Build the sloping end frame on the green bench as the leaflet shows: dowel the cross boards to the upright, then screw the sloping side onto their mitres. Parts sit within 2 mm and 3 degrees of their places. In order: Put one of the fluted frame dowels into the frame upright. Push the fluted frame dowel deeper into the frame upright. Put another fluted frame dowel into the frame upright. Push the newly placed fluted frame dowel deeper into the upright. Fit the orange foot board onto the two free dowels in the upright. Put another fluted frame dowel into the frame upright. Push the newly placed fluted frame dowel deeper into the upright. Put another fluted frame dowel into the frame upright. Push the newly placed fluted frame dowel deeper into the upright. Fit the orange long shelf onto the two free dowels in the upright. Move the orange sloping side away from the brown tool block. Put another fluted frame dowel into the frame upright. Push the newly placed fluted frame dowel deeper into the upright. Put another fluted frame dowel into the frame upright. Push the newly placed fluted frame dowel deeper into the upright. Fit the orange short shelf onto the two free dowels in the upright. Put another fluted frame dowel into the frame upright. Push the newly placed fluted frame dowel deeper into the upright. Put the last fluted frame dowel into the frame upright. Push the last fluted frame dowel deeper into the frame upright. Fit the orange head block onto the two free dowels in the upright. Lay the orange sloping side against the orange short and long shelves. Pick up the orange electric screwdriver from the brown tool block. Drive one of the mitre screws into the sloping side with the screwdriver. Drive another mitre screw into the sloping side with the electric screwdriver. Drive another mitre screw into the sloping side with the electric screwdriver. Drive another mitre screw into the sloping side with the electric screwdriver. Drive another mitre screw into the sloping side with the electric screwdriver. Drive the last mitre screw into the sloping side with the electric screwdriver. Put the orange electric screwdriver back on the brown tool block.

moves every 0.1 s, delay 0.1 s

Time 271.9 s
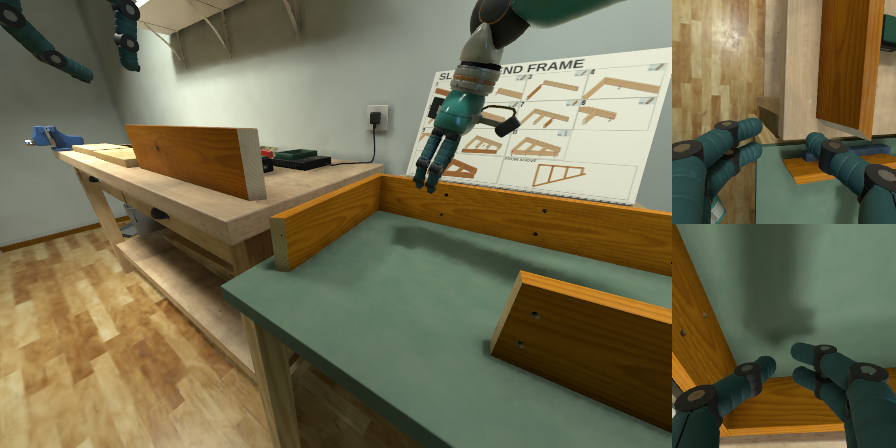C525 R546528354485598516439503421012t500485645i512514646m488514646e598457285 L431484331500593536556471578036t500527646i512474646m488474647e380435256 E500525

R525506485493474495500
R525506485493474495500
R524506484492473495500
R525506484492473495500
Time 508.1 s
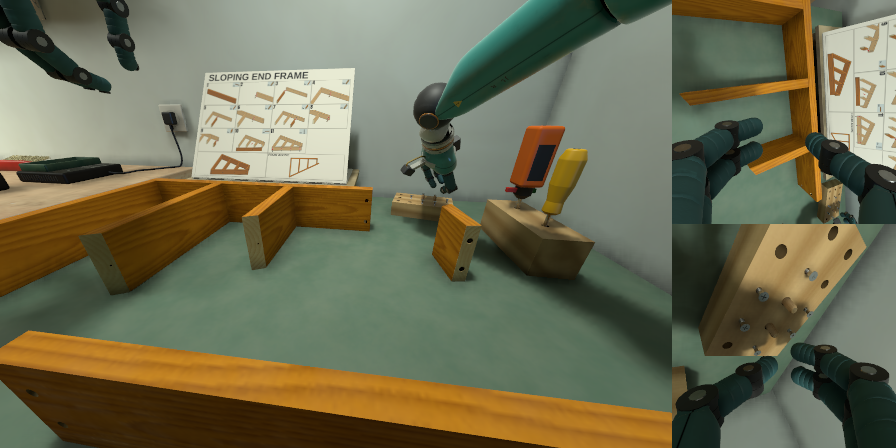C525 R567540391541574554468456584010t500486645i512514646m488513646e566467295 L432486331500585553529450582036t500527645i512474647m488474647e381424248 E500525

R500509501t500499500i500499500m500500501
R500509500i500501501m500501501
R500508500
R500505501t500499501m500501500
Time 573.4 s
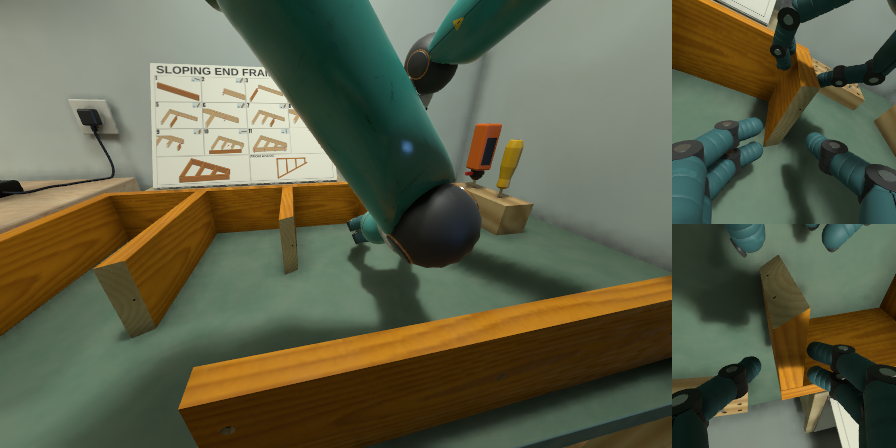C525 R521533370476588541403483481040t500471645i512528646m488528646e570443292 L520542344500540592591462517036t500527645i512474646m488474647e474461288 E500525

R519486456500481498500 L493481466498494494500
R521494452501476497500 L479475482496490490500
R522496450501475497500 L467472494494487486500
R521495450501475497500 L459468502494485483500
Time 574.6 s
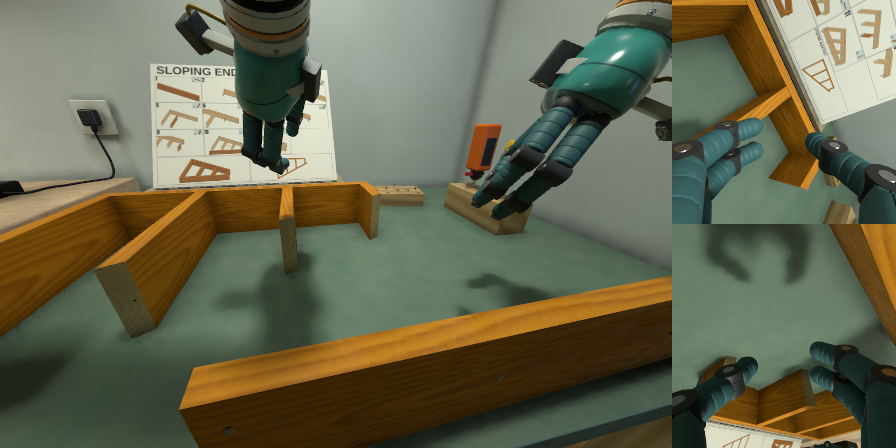C525 R547520310459590513459494409044t500469645i512530646m488530646e620434257 L480506332485564575533431565036t500527645i512474646m488474647e425431285 E500525

R526507468502472495500 L458462500494484482500e450485468
R527510470502472495500 L459463500494484482500
R527512472502473495500 L459462500494484482500
R522514477501479496500e507503487 L459462500493484482500
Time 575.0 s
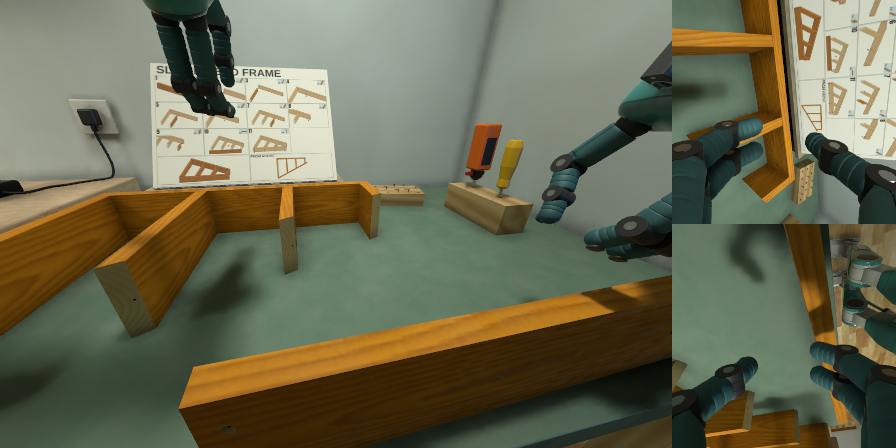C525 R558523295462593499499499400044t500469645i512530646m488530646e628438247 L462490332488574566497434575036t500527645i512474646m488474647e402425272 E500525

R516515483501486497500 L459465500493484482500
R508510491501493499500 L457478499494484483500
R503503497 L456491499494485484500
R500500500 L463504500495488487500e478509477
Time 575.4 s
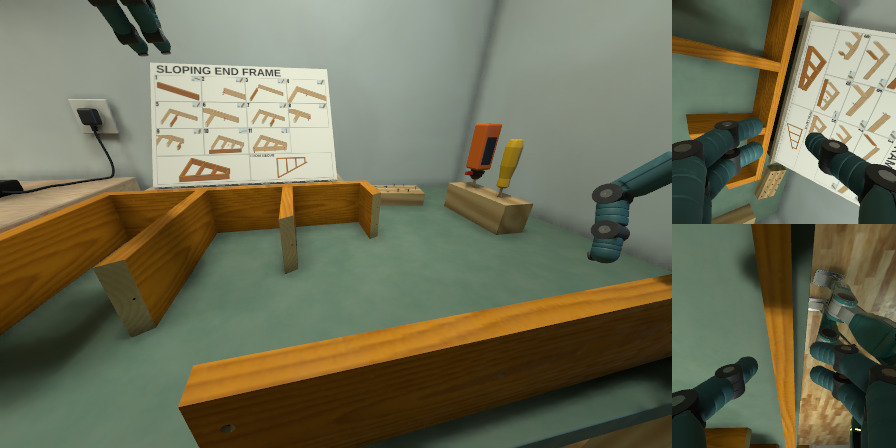C525 R565528287466594493521500402044t500469645i512530646m488530646e631440242 L445476331494583556463446576036t500527645i512474646m488474647e386426258 E500525

L472509500497492491500
L485507500499496495500
L495504500
hold
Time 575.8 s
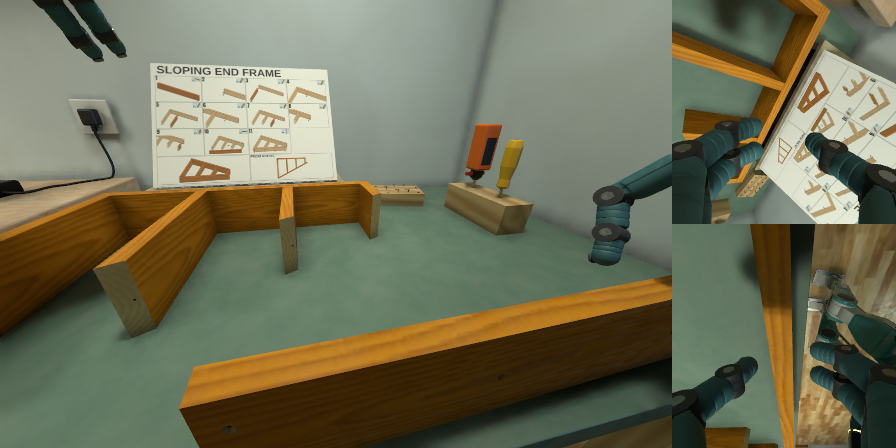C525 R565528287466594493521500402044t500469645i512530646m488530646e631440242 L433478331500586551446457572036t500527645i512474646m488474647e379430250 E500525

hold
R499504501t500504500i500496500m500496500
R497509502499500499500t500505500i500495500
R495516501t500505500m500496500
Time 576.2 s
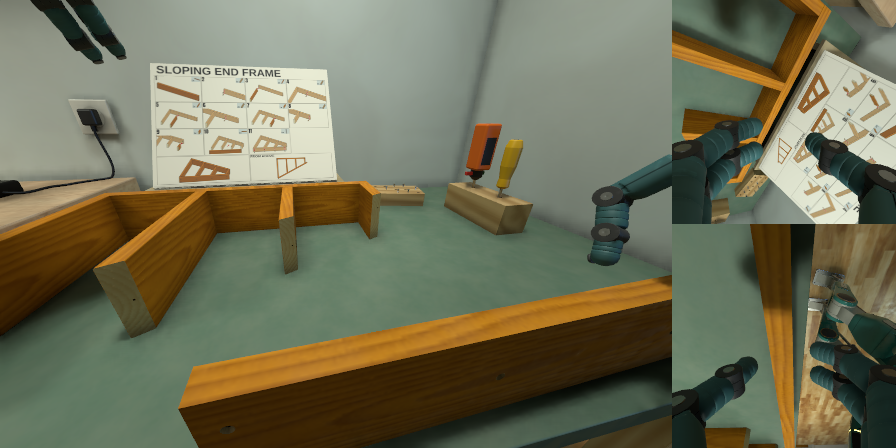C525 R565529287466594493521500402043t500469645i512529646m488529646e630440243 L433478331500586551446457572036t500527645i512474646m488474647e379430250 E500525

R494520500t500503499
R493521499t500511497i500492498m500492498
R493520499t500503500i500499500m500499500
R494517499t500508498i500494499m500495499
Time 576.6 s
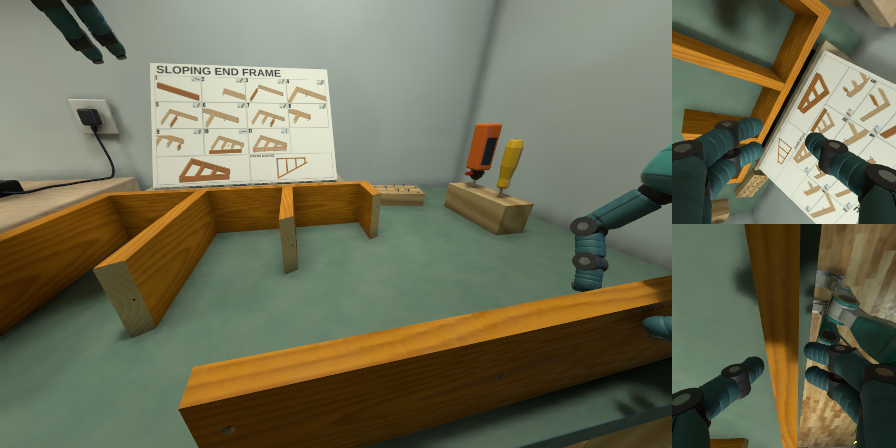C525 R562536287467594492521499402031t500476644i512524646m488525646e628441249 L433478331500586551446457572036t500527645i512474646m488474647e379430250 E500525

R496512499t500495501i500503501m500502501
R498506499t500495501m500502501
hold
hold
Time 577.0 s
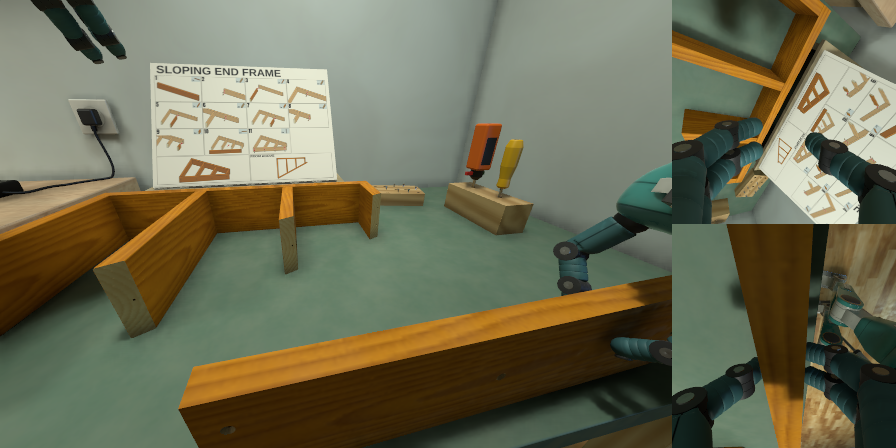C525 R560542287467594492521499402028t500477644i512523646m488523646e627443253 L433478331500586551446457572036t500527645i512474646m488474647e379430250 E500525

Rt500503500i500496500m500496500
Rt500504500 L500500500
Rm500495500
Rt500504500i500496500m500496500
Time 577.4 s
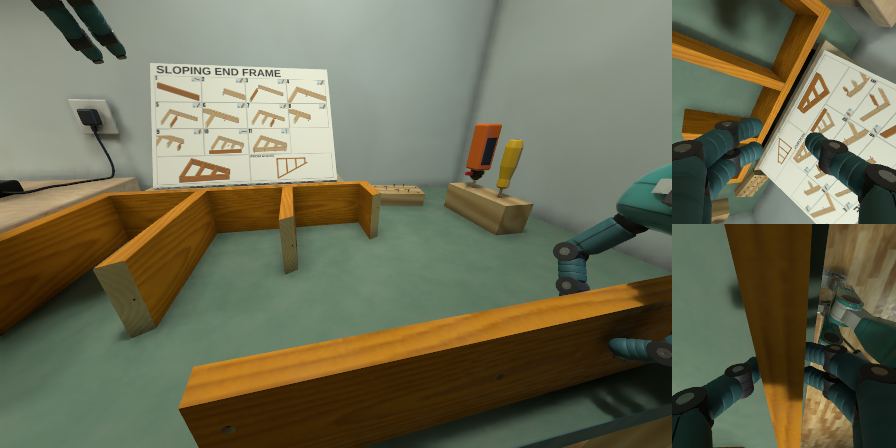C525 R560542287467594492521499402026t500478645i512521646m488521646e627443253 L433478331500586551446457572036t500527645i512474646m488474647e379430250 E500525

Rt500504500i500496500m500496500
Ri500496500m500496500
Rt500504500i500496500m500495500
Rt500505498i500496498m500495498
Rt500519492i500485494m500485494
Rt500530483i500476489m500476489
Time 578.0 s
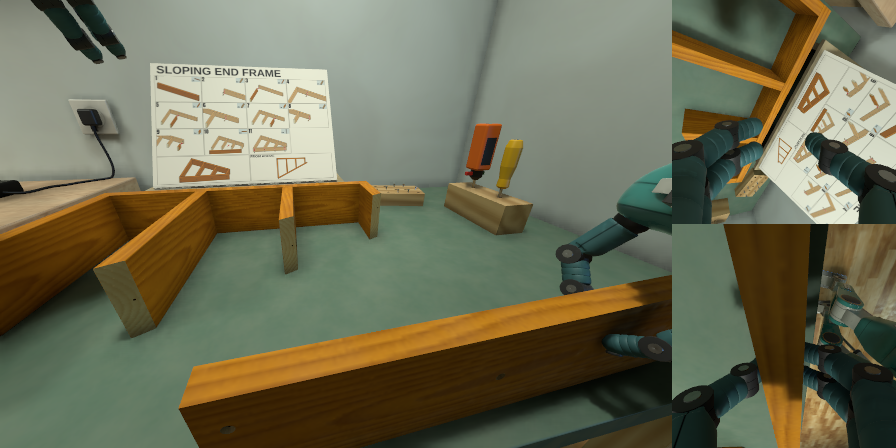C525 R560542287467594492521499402018t500482645i512517646m488517647e627443253 L433478331500586551446457572036t500527645i512474646m488474647e379430250 E500525

Rt500533480i500474487m500474487
R500498501i500473488m500473487
R500495500t500532481i500473487
R500491500
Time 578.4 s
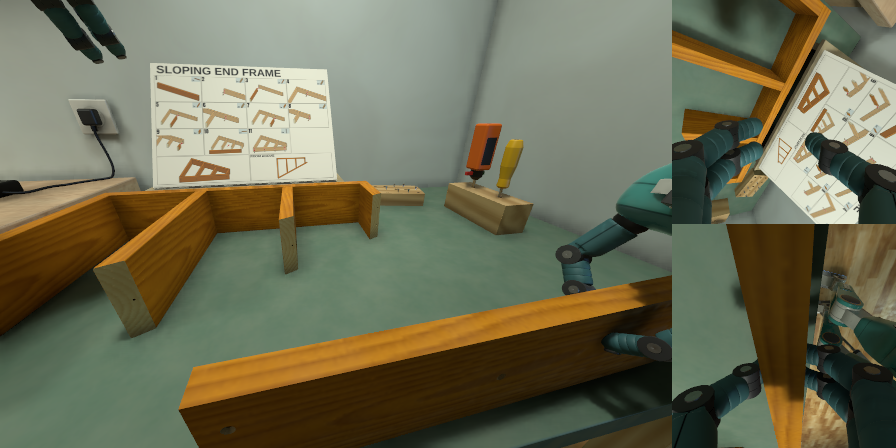C525 R560542287467594492521499402015t500484644i512516646m488516646e626443253 L433478331500586551446457572036t500527645i512474646m488474647e379430250 E500525

R500488500
R500491500
R500494500
hold
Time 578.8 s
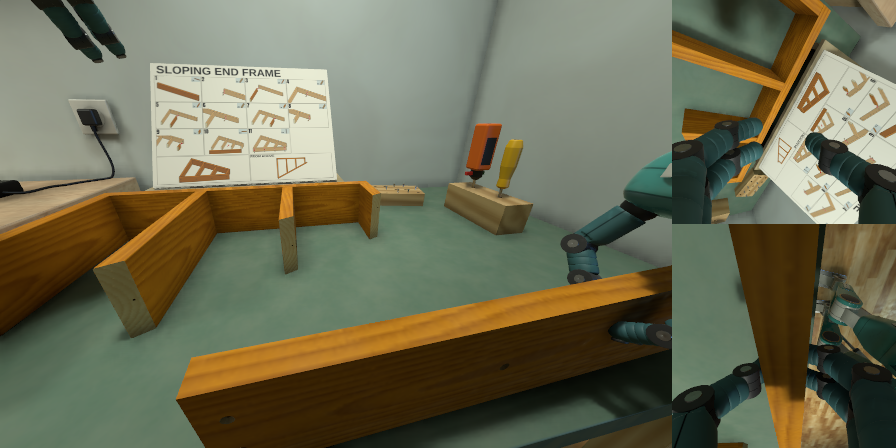C525 R560539287467594492521499402015t500484644i512516646m488516646e627442251 L433478331500586551446457572036t500527645i512474646m488474647e379430250 E500525

R500497500
R498497500500499500500 L499501498499500500500t500504500i500496500m500496500
R490495503500497500500 L495503492498503500500
R480493506500494500500 L489505484497507499500m500496500
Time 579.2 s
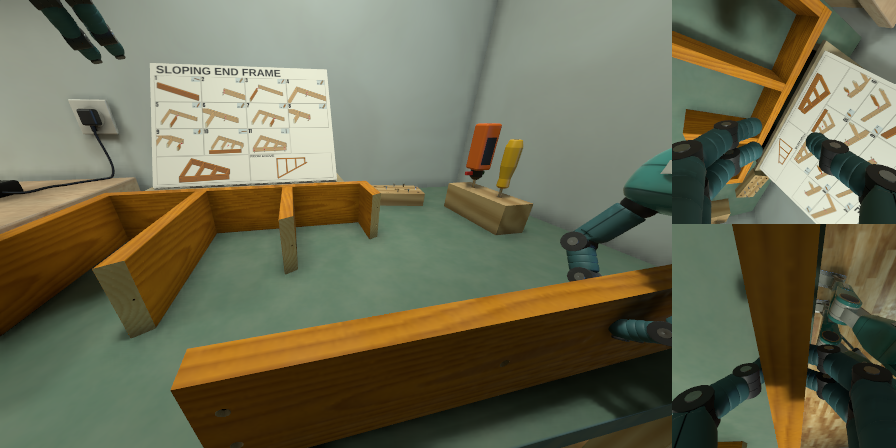C525 R560538287467594492522499403015t500484644i512516646m488516646e627442251 L432479330500586551446457573039t500529645i512472647m488473647e378430250 E500525

R467490511500490500500 L482508474495511498500
R457487514500487500500 L477511467493514497500
R453485515500485500500 L475513463492515497500
R453486514500485501500 L476513463492515497500
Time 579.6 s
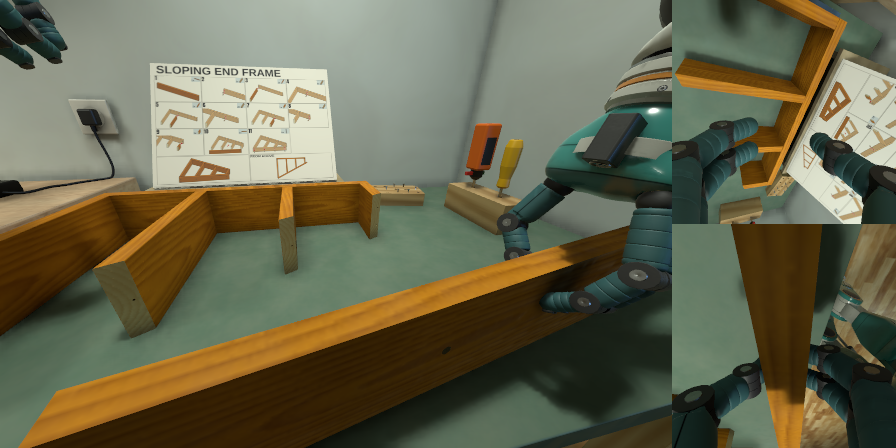C525 R545534292469594487537499407015t500484644i512516646m488516646e619440263 L425482318511590543459465584044t500531645i512470647m488470647e371435239 E500525

R453486514501486501500 L476513463492515497500
R453486514501487500500 L476514463492516497500
R453487515500488500500e457498528 L476516464492516496500
R453490514500489501500e457501525 L476520464492515497500
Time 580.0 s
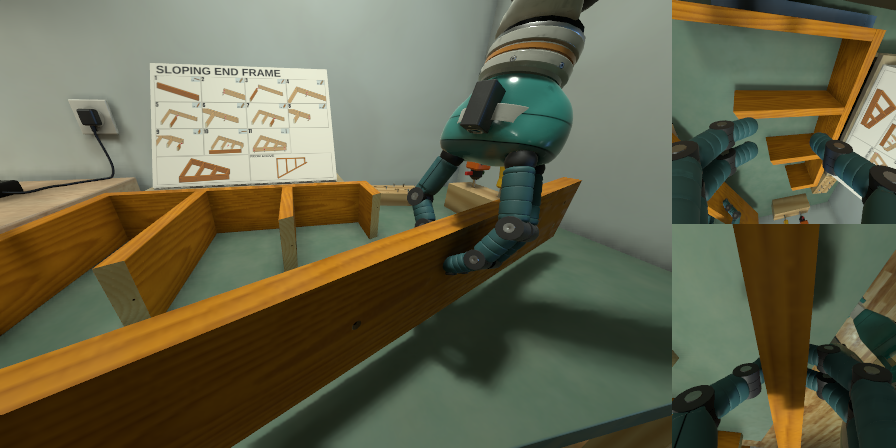C525 R524529298472594481556499417015t500484644i512516646m488516646e602440278 L415488302523593529478476595044t500531645i512470647m488470647e365441223 E500525

R453496513500492501500e457505522 L477524465492515497500
R453502511 L478526466492515497500e497511476
R453507510 L478528467492514497500
R453510509 L478529466492514497500
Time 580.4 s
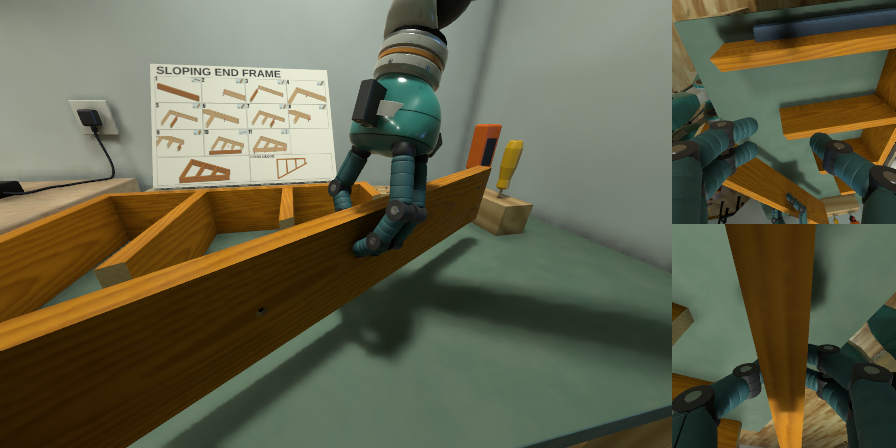C525 R504529303474594478564499423015t500484644i512516646m488516646e583441288 L405499287532594512499488599044t500531645i512470647m488470647e363447210 E500525

R453509510501502501500 L477527465492514497500
R453511510 L477524466493513498500
R453513510501502500500 L481517471495510498500
R456514509 L486511479496507499500
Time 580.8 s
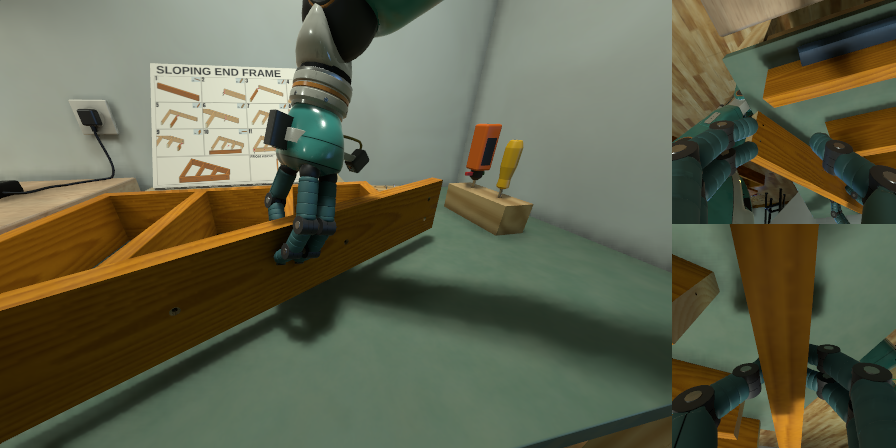C525 R483535307473594478562500422015t500484644i512516646m488516646e565448293 L396510272537593496518498598044t500531645i512470647m488470647e364450202 E500525

R465513507 L493506488498504500500
R476510505500501501500 L498502496
R488504503
hold
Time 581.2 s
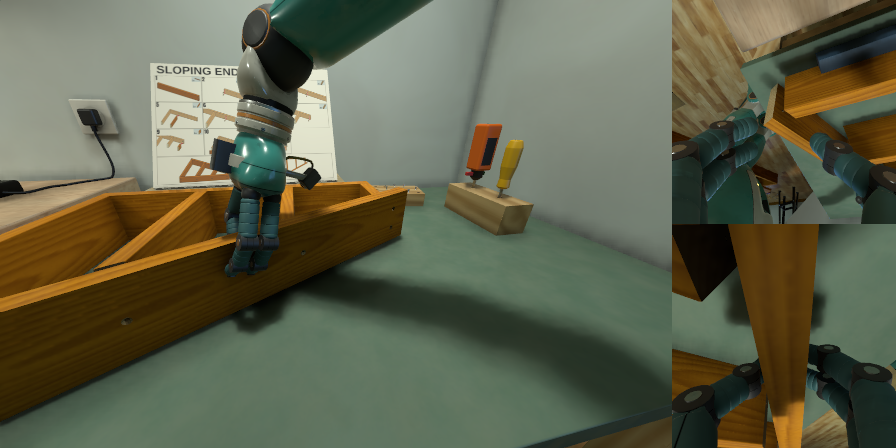C525 R470541310473594479561499421015t500484644i512516646m488516646e549456294 L393512268538592492523500597044t500531645i512470647m488470647e364450199 E500525

hold
hold
R500499503
R499500506
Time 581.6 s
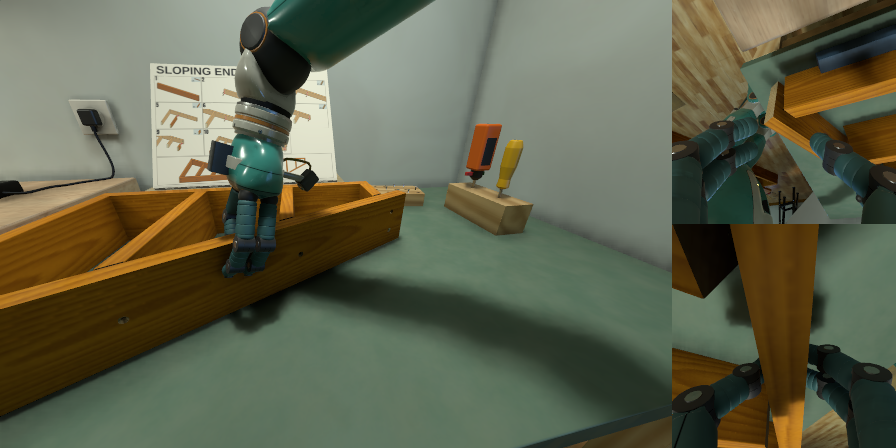C525 R469541310473594479561500421015t500484644i512516646m488516646e548457294 L393512268537592492523500597044t500531645i512470647m488470647e364450199 E500525

R498501508500499500500
R498502508
R498503506t500531482m500472486
R498502504
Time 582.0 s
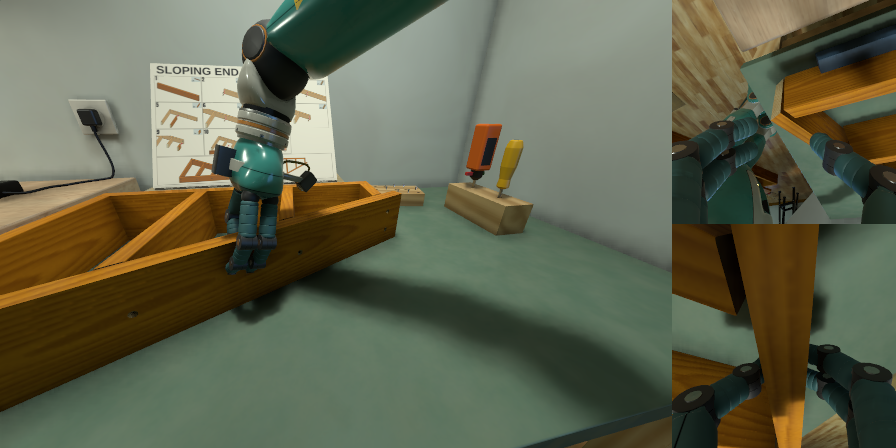C525 R469542313473594479562500421015t500484644i512516646m488516646e547459294 L393512268537592492523500597044t500531645i512470647m488470647e364450199 E500525

R499502503
R499501503
R499501503
hold
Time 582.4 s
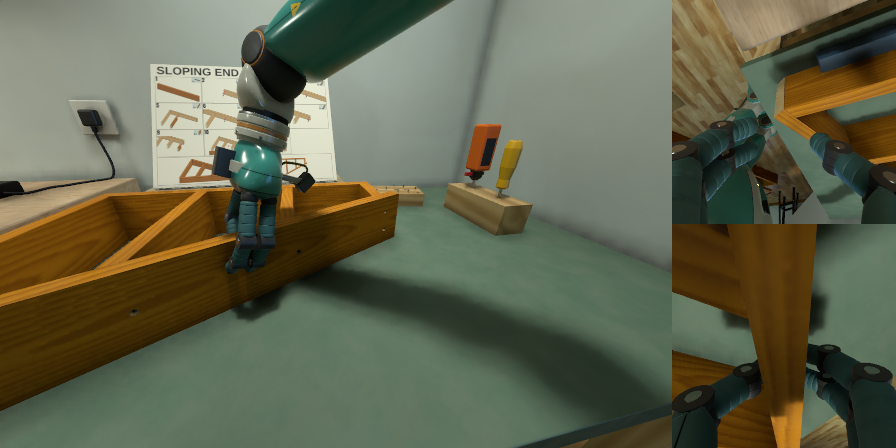C525 R468542314473594478562499421015t500484644i512516646m488516646e545460294 L393512268537592492523500597044t500531645i512470647m488470647e364450199 E500525

hold
R500500501
Rt500524488i500479491m500479491
Rt500509497i500493498m500492498
R500500501t500499500i500501500m500501500
Rt500498500i500502500m500502500
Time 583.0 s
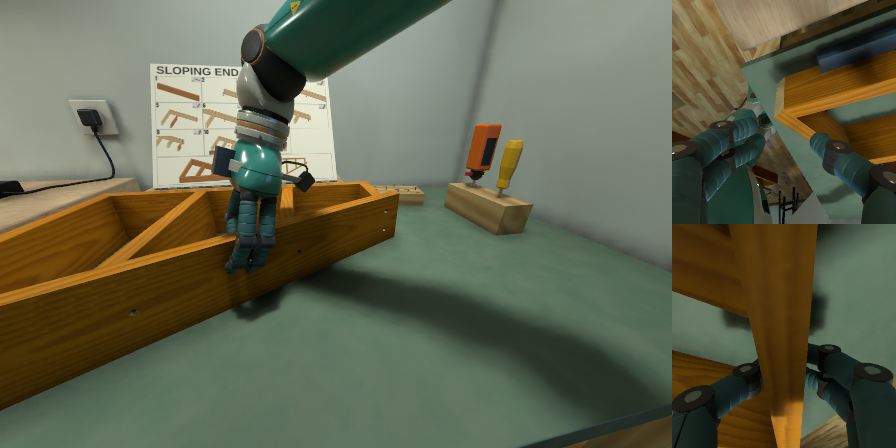C525 R468542314473594478562499421016t500483644i512517646m488517647e545460294 L393512268537592492523500597044t500531645i512470647m488470647e364450199 E500525

Rt500497500i500503500m500503500
Rt500496500i500503500m500503500
Rt500493501i500507500m500507500
Rt500493501
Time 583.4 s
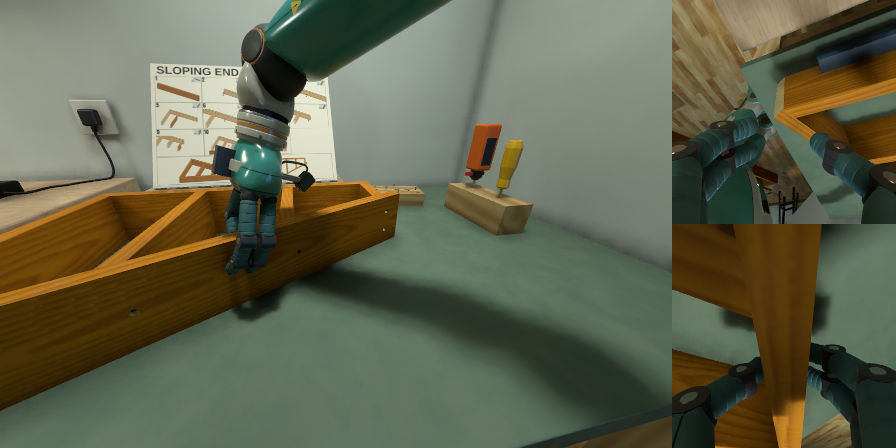C525 R468542314473594479562500421024t500480645i512521647m488521647e545460294 L393512268537592492523500597044t500531645i512470647m488470647e364450199 E500525

Ri500504500
hold
hold
Rt500499500
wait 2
R503490502 L503496509501498501500
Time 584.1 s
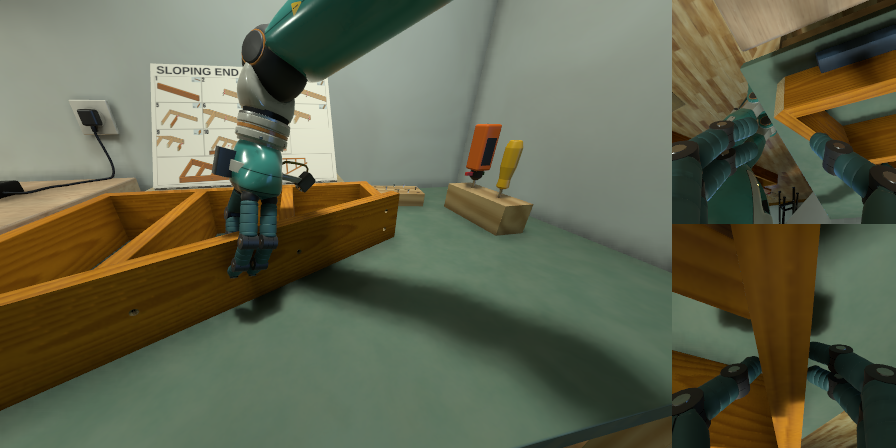C525 R468542314473594479562500421036t500473646i512526647m488526647e545460294 L393512268537592492523500597044t500531645i512470647m488470647e364450199 E500525

R506479504t500496500i500504500m500504500 L506491519502494502500
R509467506t500487500i500513500m500512500 L510486530504491504500e498497517
R510460504t500485500i500515500m500514500 L512482538506488505500e499495523
R509457495t500489500e513468496 L514480542506487505500e500492526
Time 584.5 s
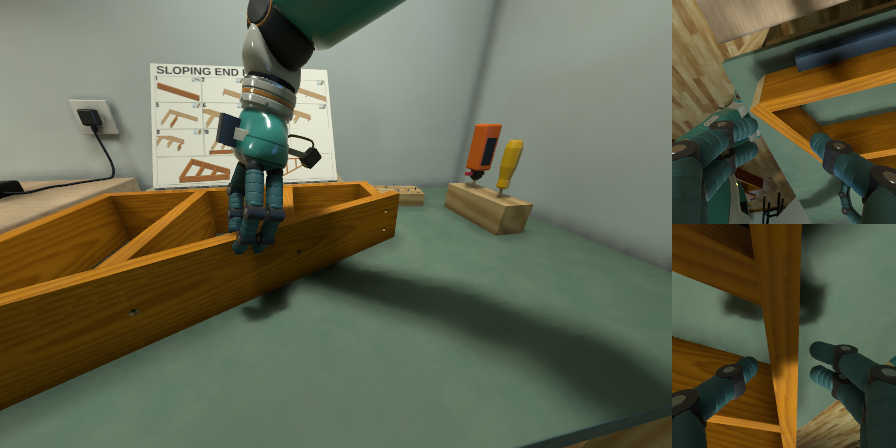C525 R471532316473594479561500421049t500466646i512532647m488533647e548455294 L396507278534594499513496599044t500531645i512470647m488470647e363449204 E500525

R506457484i500506500 L514481542506486505500
R504457478 L514479541507485506500
R504457477 L515478539507483506500
R504457477 L517476538507481506500
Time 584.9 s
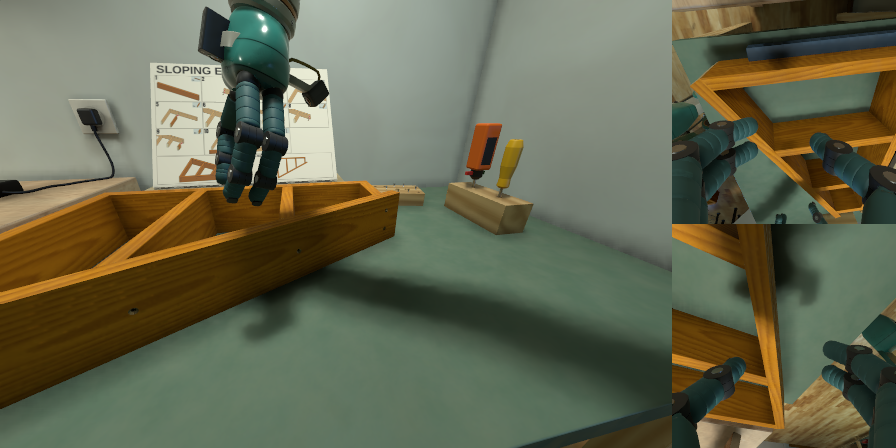C525 R473513309473594479561500421065t500458646i512541647m488541647e554441292 L402498296524596514492488599044t500531645i512470647m488470647e364445216 E500525

R504458478 L517475538507479506500
R504458478 L518476537507477506500
R504459478 L518478536507477506500e512484533
R504466482 L515486531506482505500e513484529
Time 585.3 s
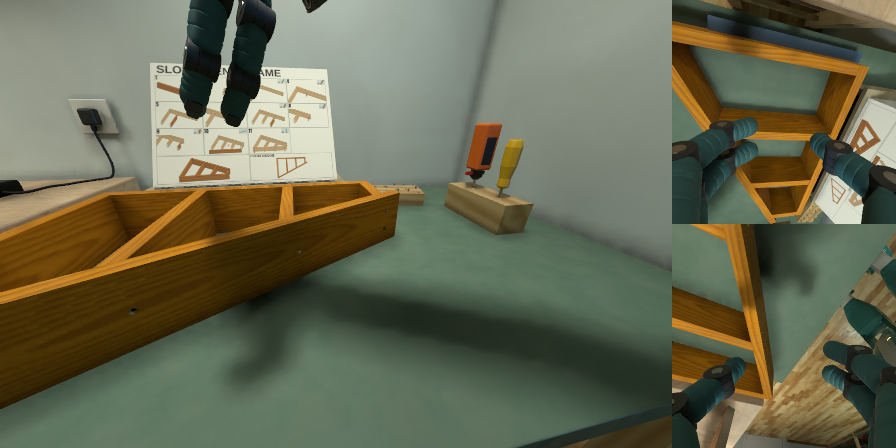C525 R475495300473594479561500421065t500458646i512541647m488541647e560429287 L409488312509595528463477590044t500531645i512470647m488470647e367440229 E500525

R503476487 L511494523505487503500e511489522
R501489493 L506500513503493502500e506497513
hold
hold
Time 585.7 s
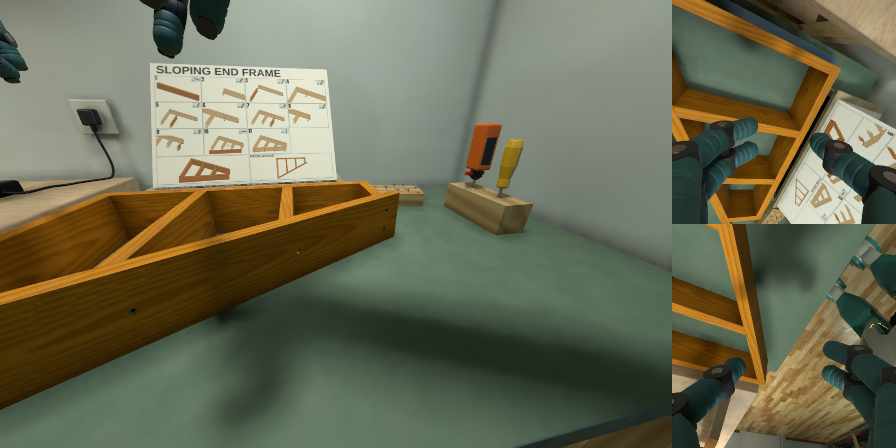C525 R476486295473594479561500421065t500458646i512541647m488541647e562423284 L413486321500594534451470582044t500531645i512470647m488470647e371435239 E500525

hold
hold
hold
L499501500
R500501500
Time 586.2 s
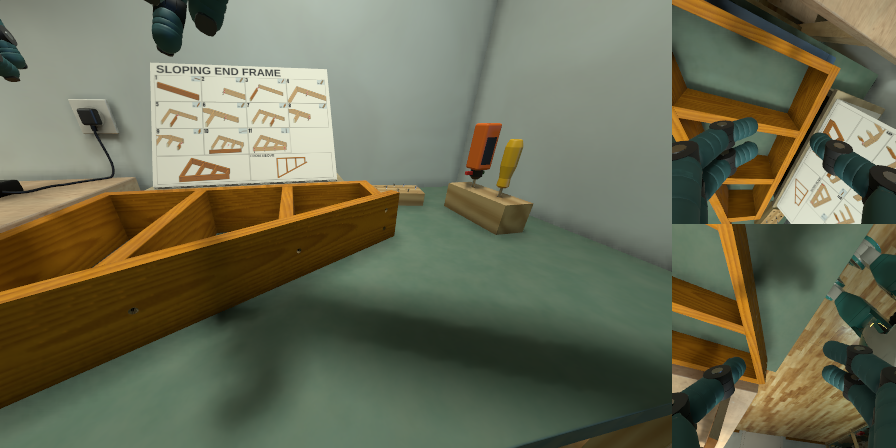C525 R476486295473594479561500421065t500458646i512541647m488541647e562423284 L413485321500594535451470582044t500531645i512470647m488470647e371435239 E500525

hold
hold
hold
B501501504
B503506515
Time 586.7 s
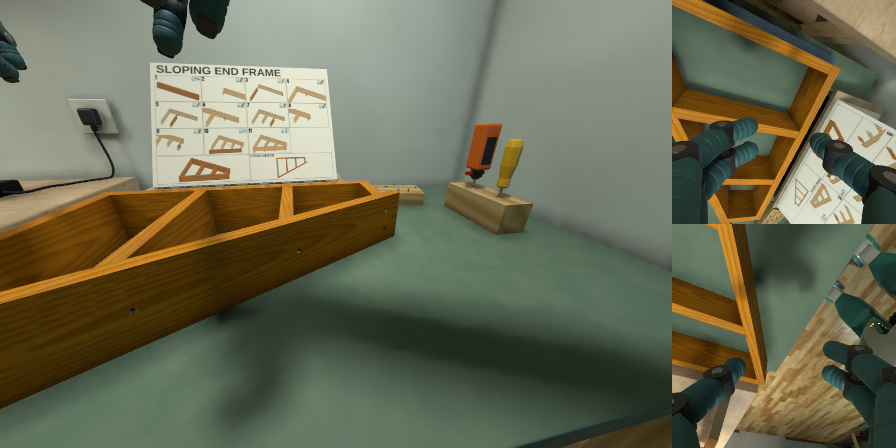C525 R476486295473594479561500421065t500458646i512541647m488541647e562423284 L413486321500594535451470582044t500531645i512470647m488470647e371435239 E500525

B505512531
B507518546
L497502500 B509524558
R498500500 B511527566
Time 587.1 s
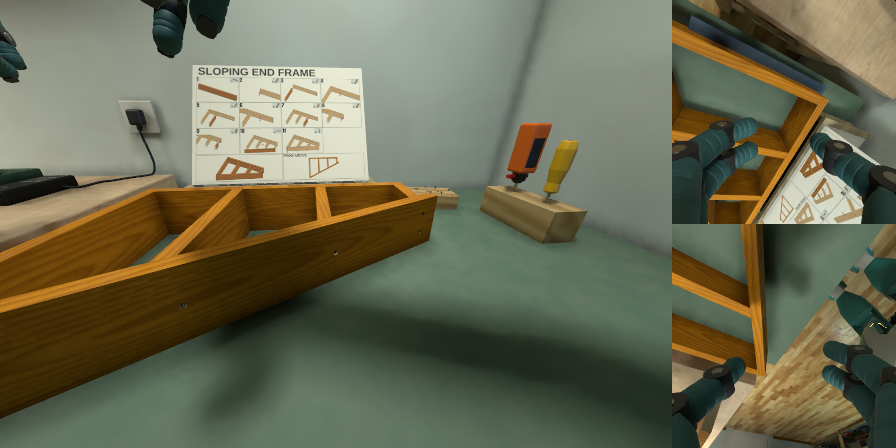C525 R476486295473594479562500421065t500458646i512541647m488541647e565423282 L413486321499594535451470582044t500531645i512470647m488470647e373435241 E500525

B511528570
B511528569
B510526565
B509523556
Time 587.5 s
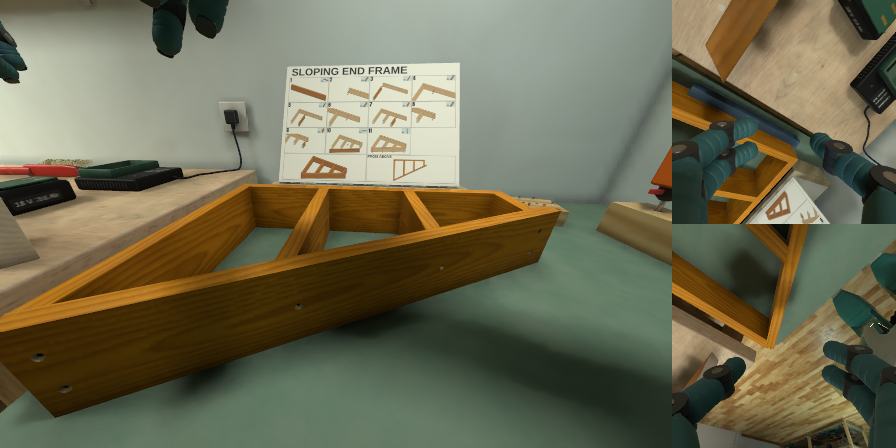C525 R476486295473594479562500421065t500458646i512541647m488541647e566423281 L413486321500594535451470582044t500531645i512470647m488470647e374435241 E500525

B507518544
B505511529
B502504513
hold
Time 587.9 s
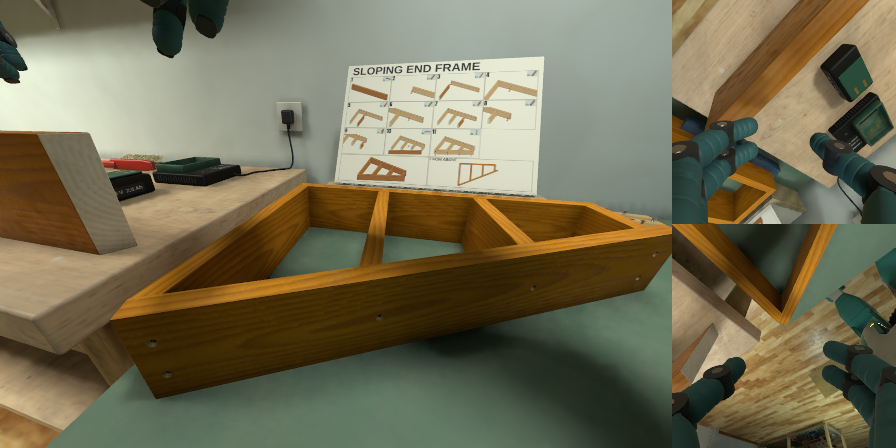C525 R476486295473594479562500421065t500458646i512541647m488541647e563423283 L413486321500594535451470582044t500531645i512470647m488470647e372435239 E500525

hold
hold
hold
hold
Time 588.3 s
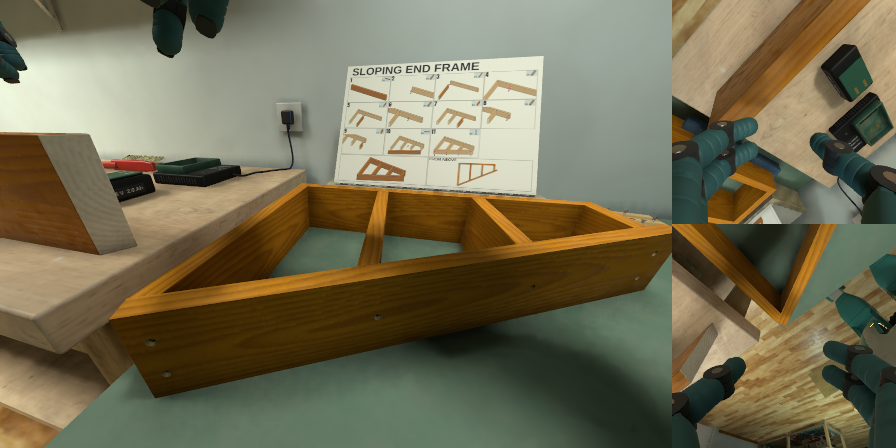C525 R476486295473594479561500421065t500458646i512541647m488541647e562423284 L413486321500594535451470582044t500531645i512470647m488470647e371435239 E500525

hold
hold
R511497503501499498500
R523494506503498495500
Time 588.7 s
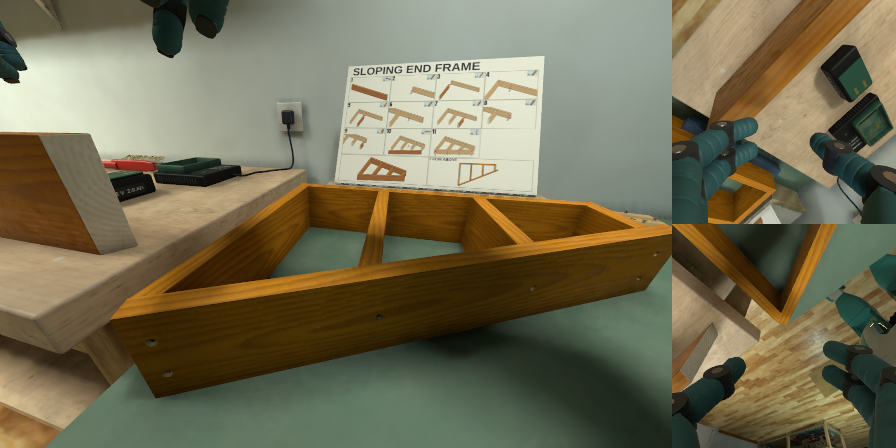C525 R476486295473594479562500421065t500458646i512541647m488541647e562423284 L413486321500594535451470582044t500531645i512470647m488470647e371435239 E500525

R536491509505497492500
R546489512507496490500
R551488513507495489500
R551487513507495488500
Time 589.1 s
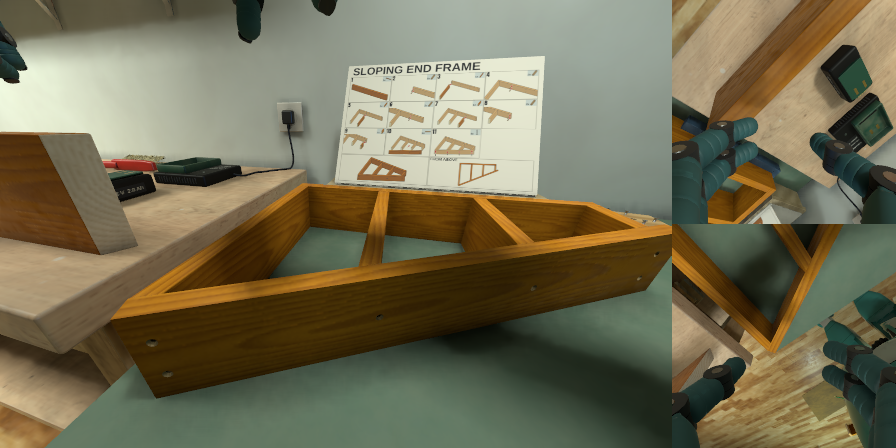C525 R493482300486598486565499424065t500458646i512541647m488541647e570419281 L413486321500594535451470582044t500531645i512470647m488470647e371435239 E500525

R550487513507495488500e520488486
R550487513507495488500e520487484
R551488512507495488500
R551488513507495488500
